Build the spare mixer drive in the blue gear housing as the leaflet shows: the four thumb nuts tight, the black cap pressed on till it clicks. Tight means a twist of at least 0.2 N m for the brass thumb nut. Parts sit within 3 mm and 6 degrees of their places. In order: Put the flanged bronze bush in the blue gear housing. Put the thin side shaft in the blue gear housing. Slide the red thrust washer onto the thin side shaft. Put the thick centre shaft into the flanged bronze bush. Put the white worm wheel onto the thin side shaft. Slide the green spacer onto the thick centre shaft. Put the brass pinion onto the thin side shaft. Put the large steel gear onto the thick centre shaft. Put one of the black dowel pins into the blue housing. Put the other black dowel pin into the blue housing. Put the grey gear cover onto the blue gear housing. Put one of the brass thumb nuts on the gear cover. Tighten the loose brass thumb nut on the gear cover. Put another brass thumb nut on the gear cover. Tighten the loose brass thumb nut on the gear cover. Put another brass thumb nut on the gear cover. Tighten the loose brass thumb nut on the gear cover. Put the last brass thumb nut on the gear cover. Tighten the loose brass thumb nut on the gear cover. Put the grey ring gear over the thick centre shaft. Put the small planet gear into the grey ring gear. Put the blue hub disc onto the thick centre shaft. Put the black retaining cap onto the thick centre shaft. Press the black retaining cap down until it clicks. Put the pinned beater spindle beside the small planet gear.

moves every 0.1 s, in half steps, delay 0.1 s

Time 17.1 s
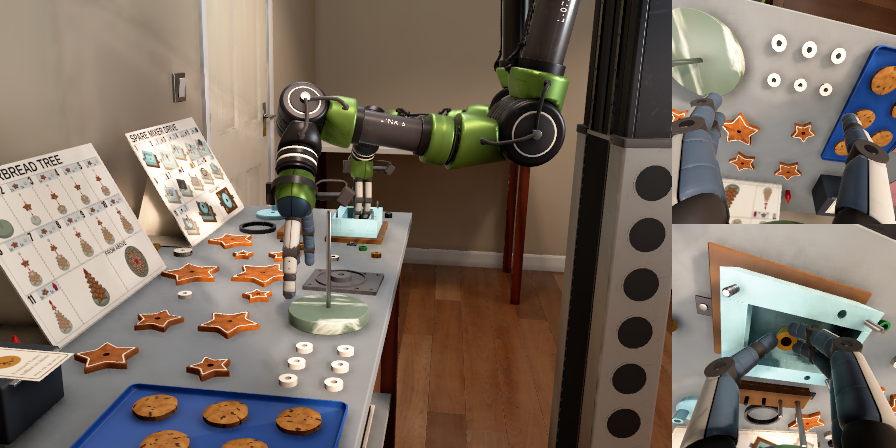C514 R514598672496600494519495402012t500485645i512513646m488516646e597528623 L485578491500600500493500400126t500575645i512426647m488426647e572528516

hold
R502500499
R503500503
R502500506
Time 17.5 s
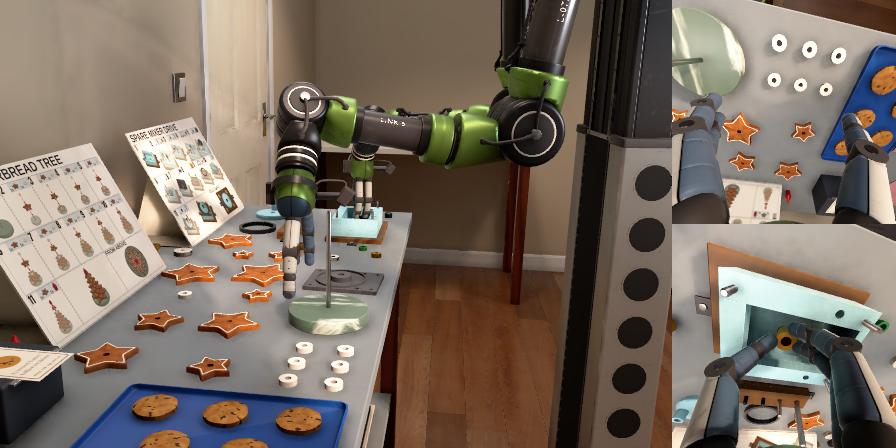C514 R514598672496600495519495402012t500485645i512513646m488516646e597528623 L485578491500600500493500400126t500575645i512426647m488426647e572528516

R501500507
hold
hold
R500498500
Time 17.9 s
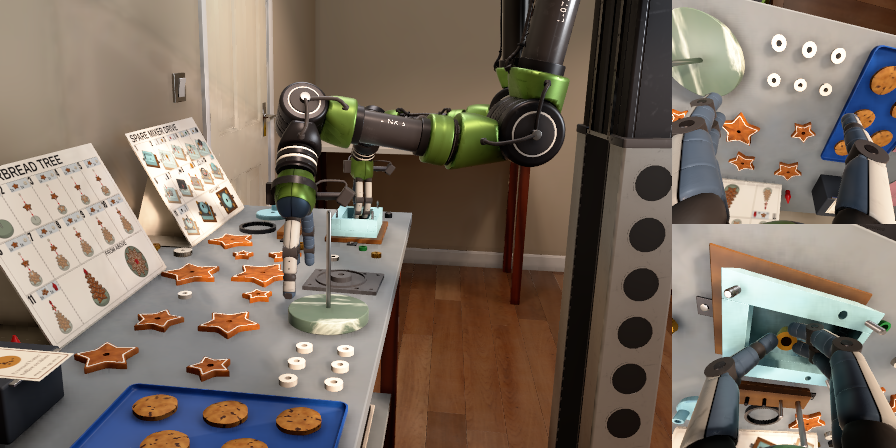C514 R514598673497600494520495402012t500485645i512513646m488516646e597528623 L485578491500600500493500400126t500575645i512426647m488426647e572528516

R502500499
hold
R503502497
hold
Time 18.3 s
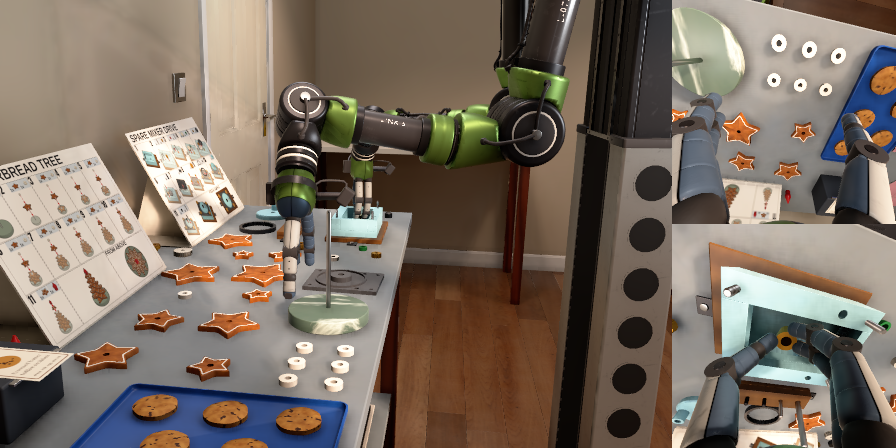C514 R514598673496600494519495402012t500485645i512513646m488516646e597528623 L485578491500600500493500400126t500575645i512426647m488426647e572528516

hold
hold
R502502499
R502504499
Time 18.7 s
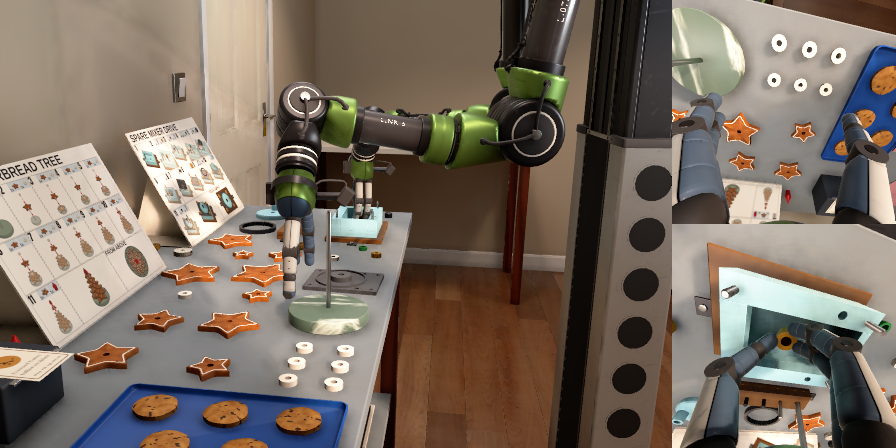C514 R514598672496600494519495402012t500485645i512513646m488516646e597528623 L485578491500600500493500400126t500575645i512426647m488426647e572528516

R501506502
R501506502
hold
hold
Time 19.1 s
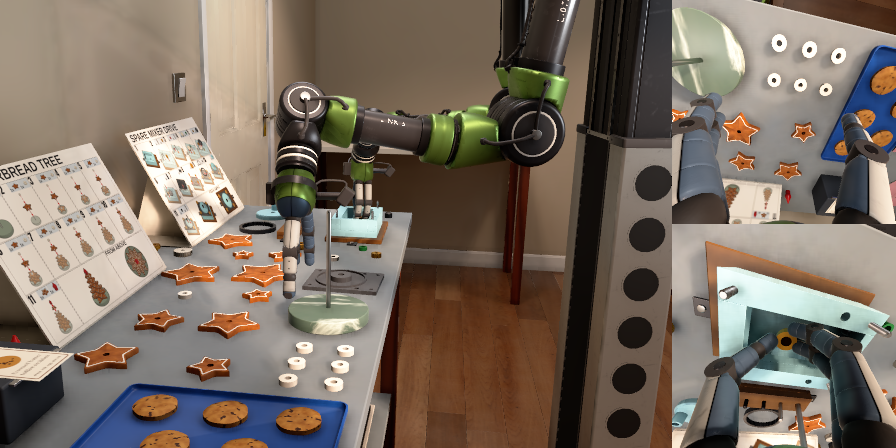C514 R514600673496600494519495402012t500485645i512513646m488516646e597528623 L485578491500600500493500400126t500575645i512426647m488426647e572528516

hold
Rt500514494i500490496m500486494
Rt500505499i500497499m500495499
Rt500499500i500501500m500501500
Rt500498500i500502500m500502500
Rt500497500i500503500m500503500
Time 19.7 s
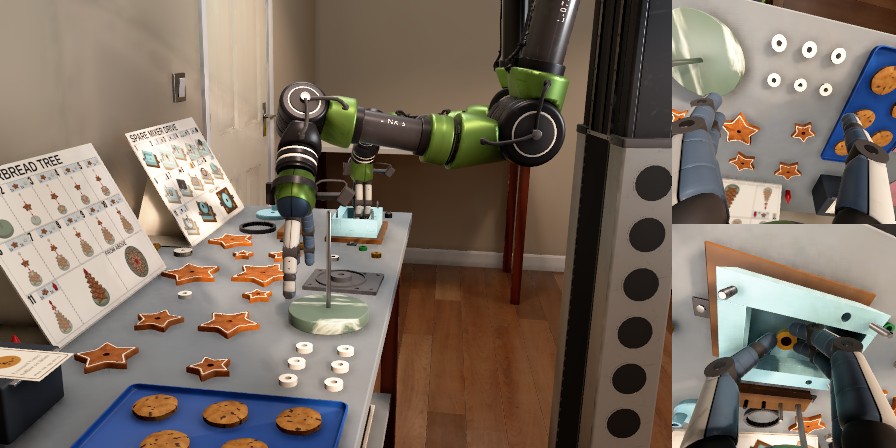C514 R514600673496600494519495402015t500484646i512514646m488517646e597528623 L485578491500600500493500400126t500575645i512426647m488426647e572528516

hold
hold
hold
Rm500498500
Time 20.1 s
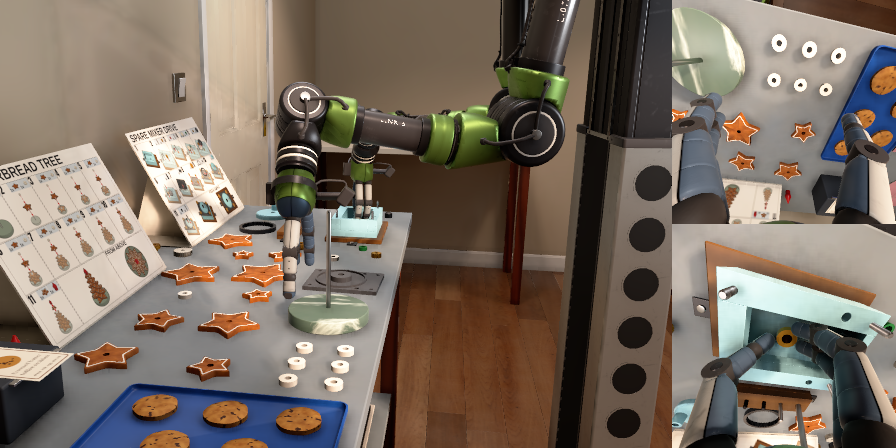C514 R514600673496600494519495402020t500481646i512517646m488520646e597528623 L485578491500600500493500400126t500575645i512426647m488426647e572528516

R502496499
R502492499
R502482499i500501500
R503476500t500499500i500502500m500501500
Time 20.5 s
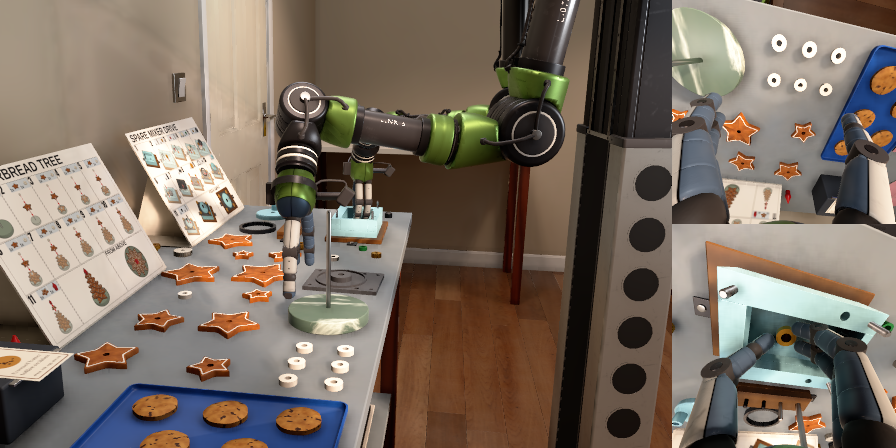C514 R514599673496600494519495402019t500481646i512517646m488518646e597528623 L485578491500600500493500400126t500575645i512426647m488426647e572528516

R503470500
R503472500i500502500
R502478499
R502484499
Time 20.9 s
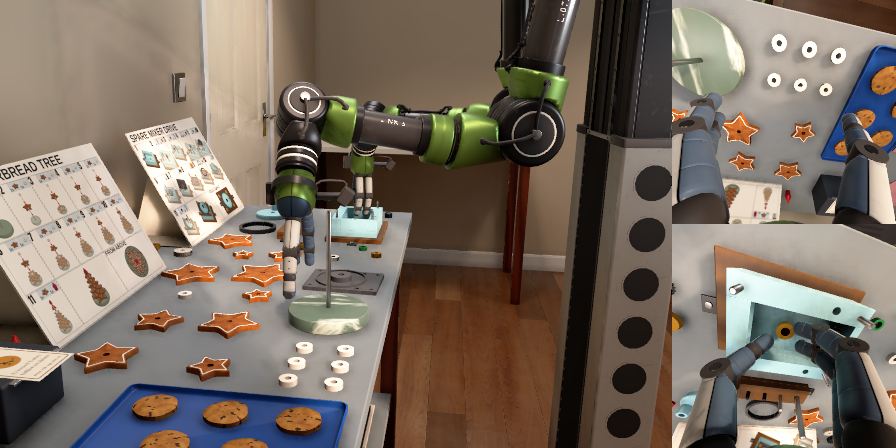C514 R514595673496600495519495402022t500480646i512519646m488519646e597528623 L485578491500600500493500400126t500575645i512426647m488426647e572528516

hold
hold
hold
hold
R496490501500506500500t500502499i500499500m500499500
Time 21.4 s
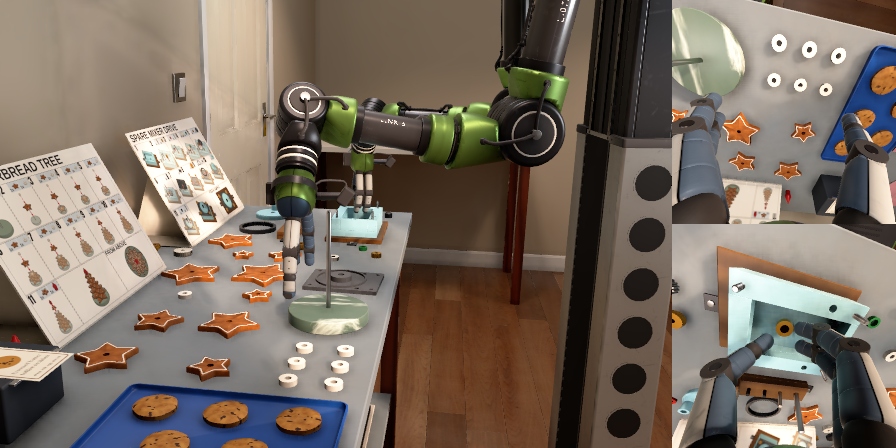C514 R514593672496600494519495402022t500480646i512519646m488519646e598528623 L485578491500600500493500400126t500575645i512426647m488426647e572528516

R489480499500512500500t500507498i500496499m500495499
R470470499502526499500t500503499i500499500m500499500
R451468498502538499500t500507498i500495499m500495499
R432470498502554499500t500498501i500500501m500500501
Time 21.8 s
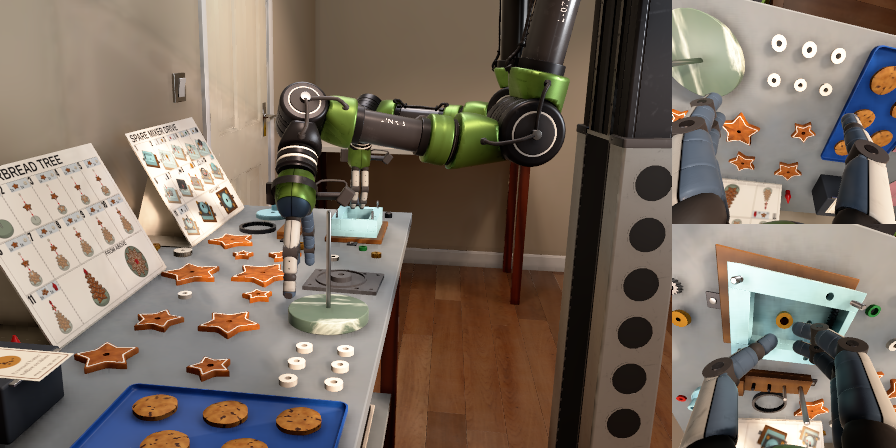C514 R512591672496600495514495401016t500484644i512517646m488517646e596528624 L485578491500600500493500400126t500575645i512426647m488426647e572528516

R418472497503568497500
R410478497502580496500
R404482496502588496500m500501500
R402486498502592496500
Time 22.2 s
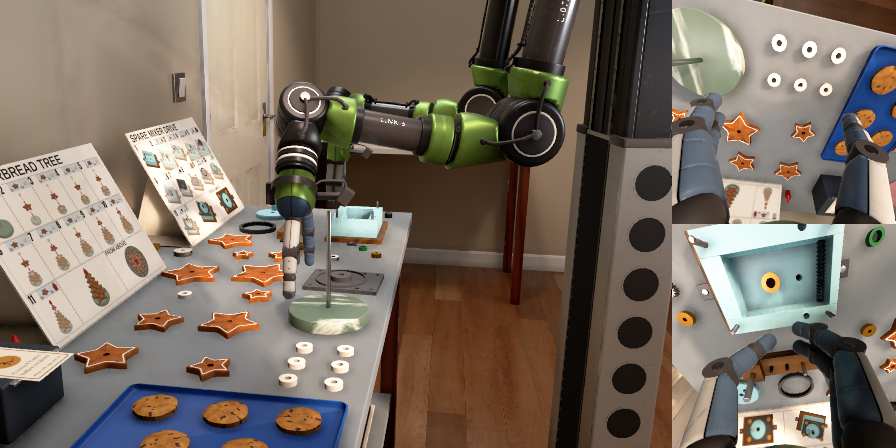C514 R498587672496600498473497404017t500483645i512517647m488517647e580528630 L485578491500600500493500400126t500575645i512426647m488426647e572528516

R400488498503592495500
R402492498500586494500
R405496498500576494500
R419504499499560496500
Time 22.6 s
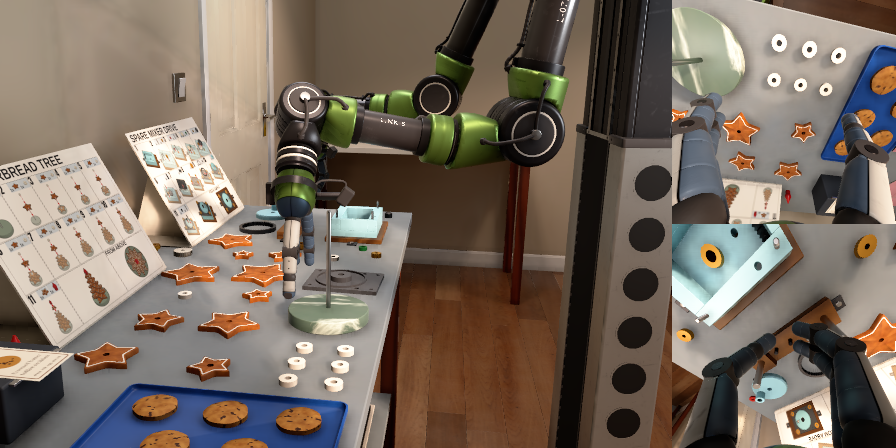C514 R481586671498600500430499429017t500483645i512517647m488517647e556523636 L485578491500600500493500400126t500575645i512426647m488426647e573528516

R435512498500544497500
R462518499500528497500
R482522497500514500500
R496518498
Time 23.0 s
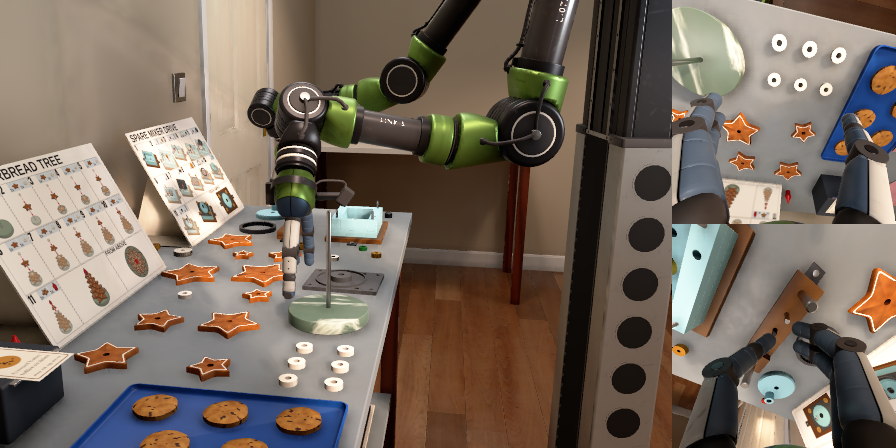C514 R471588671500600500415501448017t500483645i512517647m488517647e538514640 L485578491500600500493500400126t500575645i512426647m488426647e573528516

hold
R503504500
R503502500
hold
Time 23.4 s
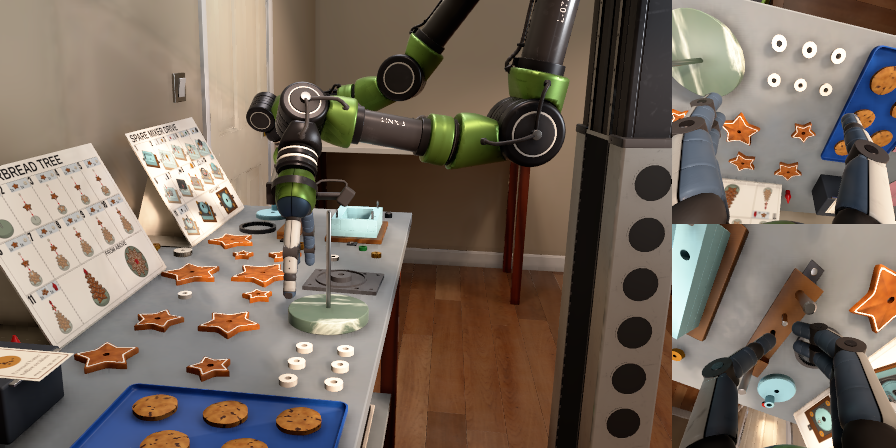C514 R470590671500600500414500449017t500483645i512517647m488517647e537512641 L485578491500600500493500400126t500575645i512426647m488426647e573528516

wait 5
R503498497
hold
hold
hold
hold
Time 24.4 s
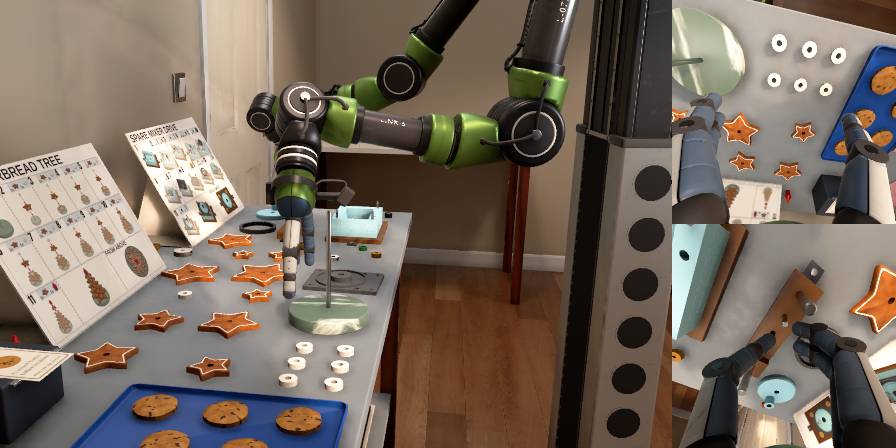C514 R471590671500600500414500449017t500483645i512517647m488517647e537512641 L485578491500600500493500400126t500575645i512426647m488426647e573528516

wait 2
R502506499
R502516499
R502528499
R502536499
R502534499
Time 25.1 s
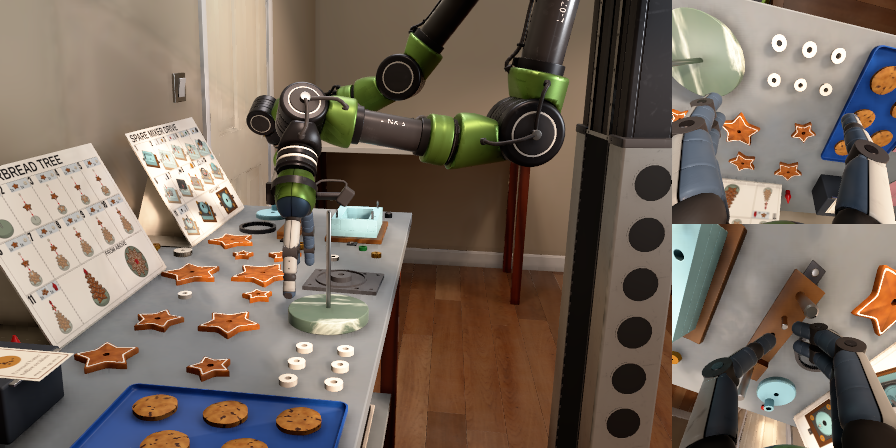C514 R470593671500600500414500449017t500483645i512517647m488517647e536512641 L485578491500600500493500400126t500575645i512426647m488426647e573528516

R502526499
R502516499
R503510500
hold
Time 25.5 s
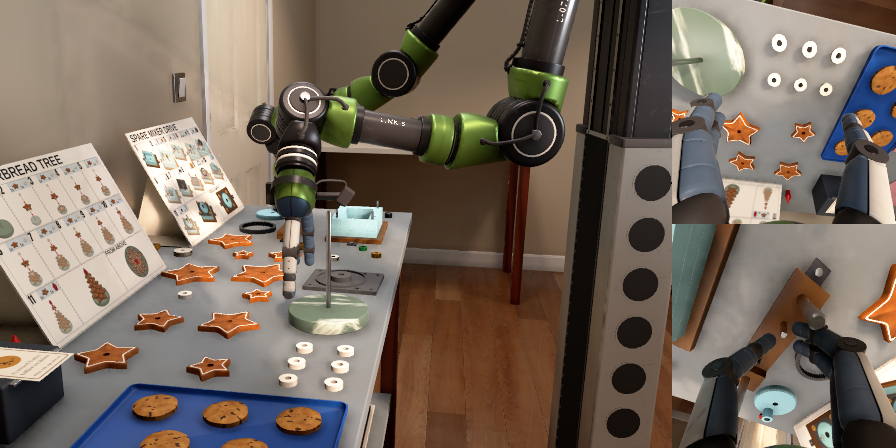C514 R470598671500600500414500449017t500483645i512517647m488517647e533510641 L485578491500600500493500400126t500575645i512426647m488426647e573528516

hold
hold
R502498499
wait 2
Rt500505500i500495500m500495500
hold
